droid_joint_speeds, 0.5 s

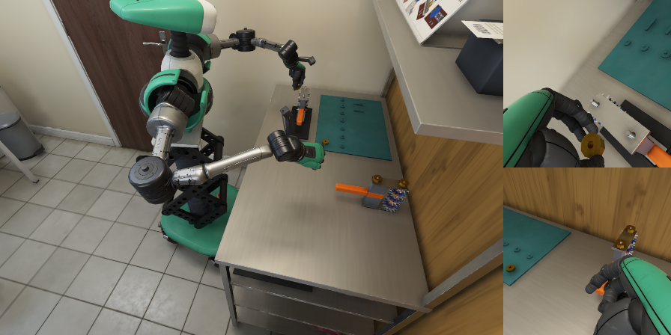R joints 139 101 -125 114 -75 53 -155, 459 -336 229, 2 58 -82, 100 -4 0, 39, tips 15 10 125, 16 84 126, 7 44 74, -10 40 66, -21 39 59. L joints 89 41 -76 107 52 -116 109, 514 185 199, -1 -1 -100, -57 -82 1, 22, tips 16 -28 124, 24 -65 125, 6 -65 125, -10 -43 56, -22 -42 51. Torso joints 263. Base. Camera 261 -956 815, 2 70 -71, 100 -4 -1

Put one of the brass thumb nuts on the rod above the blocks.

[0.00, 0.00, -0.01, 0.00, 0.00, -0.01, 0.00, 0.59, 0.000, 0.000, 0.000, 0.000, 0.000, 0.000, 0.000, 0.000, 0.000, 0.000, 0.000, 0.000, 0.000, 0.000, 0.000, 0.14, -0.19, -0.18, -0.25, 0.11, 0.02, 0.20, 0.92, 0.000, 0.000, 0.000, 0.000, 0.000, 0.000, 0.000, 0.000, 0.000, 0.000, 0.000, 0.000, 0.000, 0.000, 0.000, 0.002, 0.000, 0.000, 0.000]
